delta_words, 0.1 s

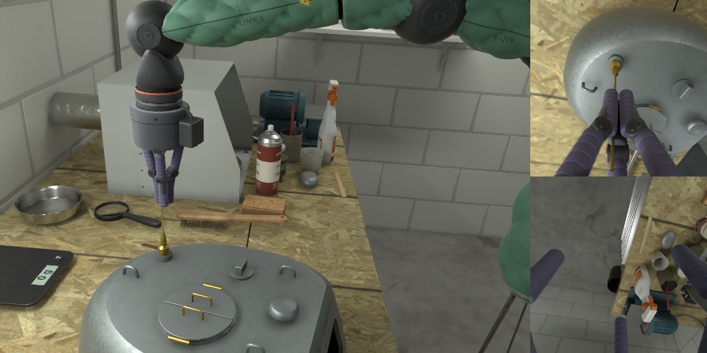R 391 119 1104, 0 100 0, -75 0 -66, 102. L -136 329 609, 0 100 0, 81 0 59, 3. Camera 587, 2 42 90, 100 -6 0

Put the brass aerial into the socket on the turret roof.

R right 0 tipaway 0 open 1 L right 1 down 2 near 2 cw 34 close 3
